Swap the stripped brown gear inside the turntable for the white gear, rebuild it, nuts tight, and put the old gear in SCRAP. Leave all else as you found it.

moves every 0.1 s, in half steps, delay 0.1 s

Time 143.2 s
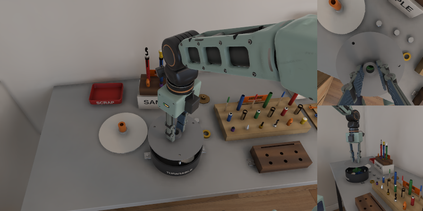C549 R511640344499600500569501572033e549532275

hold
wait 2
R501502498
R501504498
R500506500
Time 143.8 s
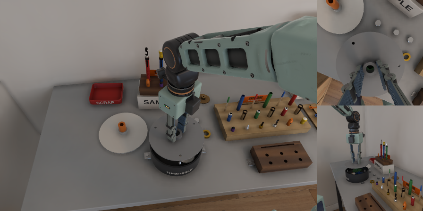C549 R511641345500600500569500572033e549532275

R500508500
R500506500
R500504500
R500504500
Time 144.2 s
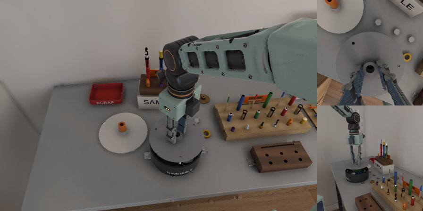C549 R511643345500600500569500572033e548532276

R500506500
R500506500
R500508500
R500510500
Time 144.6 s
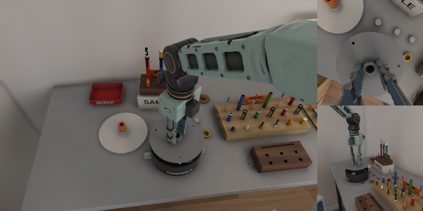C549 R511644345500600500569500572033e547533276

R500510500
R498510499
R498510499
R500510500
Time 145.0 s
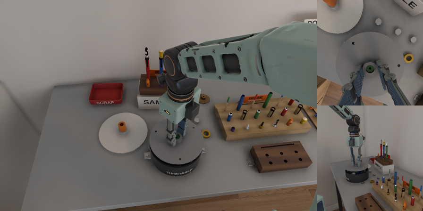C549 R511647345500600500569500572033e546533277

R502510501
R500510500
R500510500
R500510500
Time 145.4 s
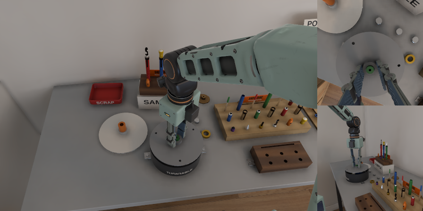C549 R511649345500600500569500572033e545533278

R500510500
R500510500
R500510500
hold
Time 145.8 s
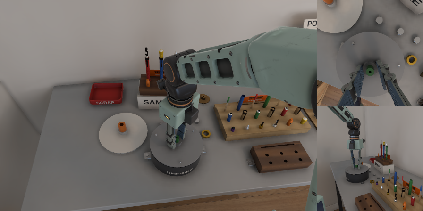C549 R511651345500600500569500572033e544534279

hold
hold
R500500500500500500517
hold
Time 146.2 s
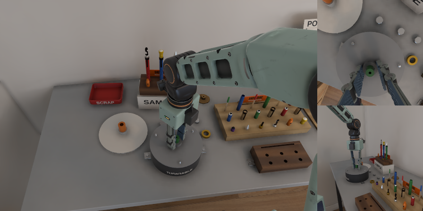C549 R511652345499600500569500572033e544534279

hold
hold
hold
hold
R500476500500502500500
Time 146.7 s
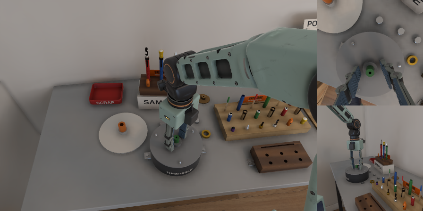C549 R511652345499600500569500572050e544534279

R500450500500504500500
R505440507500506500500
R512446517498508499496
R528468541498510499500
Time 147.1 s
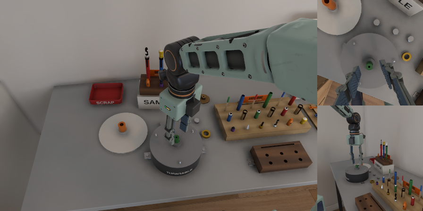C549 R512640346500600500572500569049e549532276

R543490564500510500492
R554508579500512500500e467514540
R559516583500514500497
R556526580501514498500
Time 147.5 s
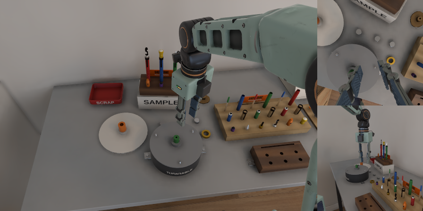C549 R522640360500600499578501563039e545534281

R552538575501512498500
R539560556501512498500
R526578537503512500500
R515570520503510500500
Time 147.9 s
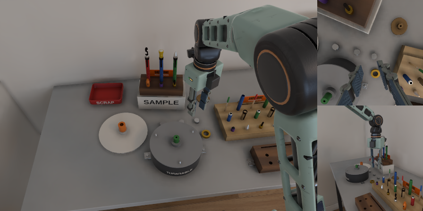C549 R531650374500600499583500555038e538540295

R510554513502508501500
R503528505
hold
R498498499501500498500
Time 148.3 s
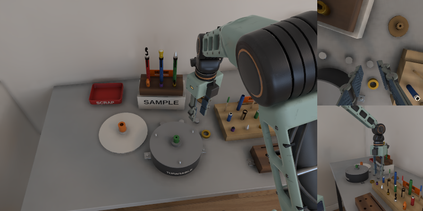C549 R533660376499600500586501552038e535544302

R500498500
R500500500
R500504500
R500518500
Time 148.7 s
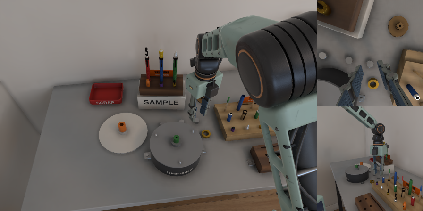C549 R533660376500600500586500552038e535544301

R500532500
R500536500
R500530500
R500518500
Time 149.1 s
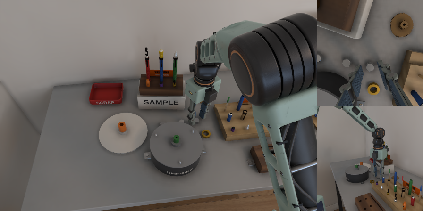C549 R533666376500600500586500552038e533546304

hold
hold
R498500499500500500473
hold
hold
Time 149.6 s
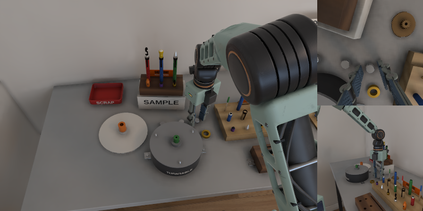C549 R533668377500600500586500552036e533547305

hold
hold
hold
hold
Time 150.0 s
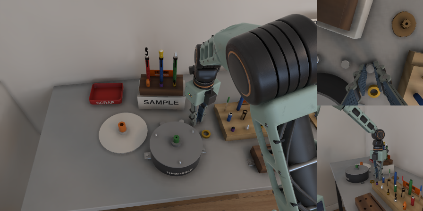C549 R533668376500600500586500552019e533547305

hold
R500476500500482500500
R498448496500460500500
R494426485500436500500
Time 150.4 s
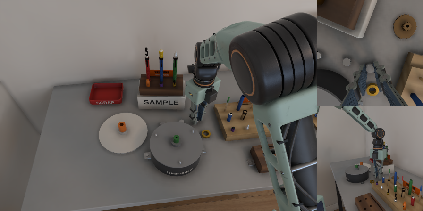C549 R533664376500600500580500560018e534546304

R489418473500414500500e537464450
R482420459500402500500
R477432447498400499500
R473450433498400499500
